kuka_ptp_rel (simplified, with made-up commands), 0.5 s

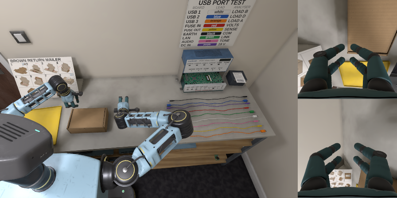R joints 100 59 -126 131 9 -65 -76, 533 -202 1025, 87 0 -50, -50 0 -87, 30, tips 18 -23 131, 19 23 131, -19 23 131, -19 -23 131. L joints 73 27 -72 81 68 -92 48, 562 121 999, 12 -1 -99, -99 3 -12, 12, tips 19 14 131, 19 -14 131, -19 -14 131, -19 14 131. Torso joints 765. Base. Camera -61 -285 1849, 59 -7 -80, -8 -100 3

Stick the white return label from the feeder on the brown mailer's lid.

R: PTP_REL {A1 0.00, A2 0.05, A3 -0.02, A4 0.01, A5 -0.03, A6 0.04, A7 0.00}
R: GRIP(30.0)
SET_base({forward 3.6, left -85.4, turn_left -0.10})
